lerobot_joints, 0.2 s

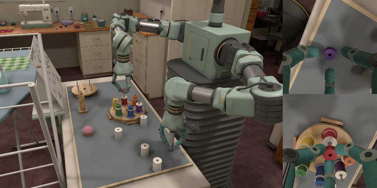R joints 99 23 -98 107 -115 101 70, 453 -59 117, 0 0 -100, -95 31 0, 19, tips 0 -16 146, 15 9 146, -17 8 146. L joints 95 65 -107 130 -125 95 94, 367 302 45, 0 0 -100, 54 84 0, 43, tips 0 29 147, 25 -15 146, -25 -15 147. Torso joints 369. Base. Camera 723 910 638, -31 -82 -48, -94 34 2
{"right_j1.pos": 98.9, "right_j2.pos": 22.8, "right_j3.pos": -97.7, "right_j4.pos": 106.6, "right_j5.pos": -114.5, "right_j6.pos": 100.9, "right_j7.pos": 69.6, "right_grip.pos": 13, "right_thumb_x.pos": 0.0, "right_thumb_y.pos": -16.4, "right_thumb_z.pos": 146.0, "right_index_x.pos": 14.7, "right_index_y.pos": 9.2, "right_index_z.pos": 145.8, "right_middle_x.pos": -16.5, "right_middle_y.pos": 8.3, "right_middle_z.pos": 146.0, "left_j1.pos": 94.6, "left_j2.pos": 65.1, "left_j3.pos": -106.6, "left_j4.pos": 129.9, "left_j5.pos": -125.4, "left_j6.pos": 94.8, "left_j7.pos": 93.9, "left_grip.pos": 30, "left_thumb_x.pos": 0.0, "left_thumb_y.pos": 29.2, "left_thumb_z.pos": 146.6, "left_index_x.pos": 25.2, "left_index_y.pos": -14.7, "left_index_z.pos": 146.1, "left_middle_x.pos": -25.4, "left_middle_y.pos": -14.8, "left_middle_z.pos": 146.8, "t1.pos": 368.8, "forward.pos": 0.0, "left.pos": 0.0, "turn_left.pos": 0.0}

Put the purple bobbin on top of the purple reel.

{"right_j1.pos": 98.9, "right_j2.pos": 22.7, "right_j3.pos": -97.7, "right_j4.pos": 106.6, "right_j5.pos": -114.5, "right_j6.pos": 100.9, "right_j7.pos": 69.6, "right_grip.pos": 3, "right_thumb_x.pos": 0.0, "right_thumb_y.pos": -8.4, "right_thumb_z.pos": 142.3, "right_index_x.pos": 4.4, "right_index_y.pos": 3.4, "right_index_z.pos": 140.8, "right_middle_x.pos": -5.7, "right_middle_y.pos": 1.3, "right_middle_z.pos": 140.8, "left_j1.pos": 94.6, "left_j2.pos": 65.1, "left_j3.pos": -106.6, "left_j4.pos": 130.0, "left_j5.pos": -125.4, "left_j6.pos": 94.8, "left_j7.pos": 93.9, "left_grip.pos": 30, "left_thumb_x.pos": 0.0, "left_thumb_y.pos": 28.8, "left_thumb_z.pos": 146.5, "left_index_x.pos": 24.7, "left_index_y.pos": -14.2, "left_index_z.pos": 146.1, "left_middle_x.pos": -25.5, "left_middle_y.pos": -15.0, "left_middle_z.pos": 146.7, "t1.pos": 368.8, "forward.pos": -0.1, "left.pos": 0.0, "turn_left.pos": 0.0}
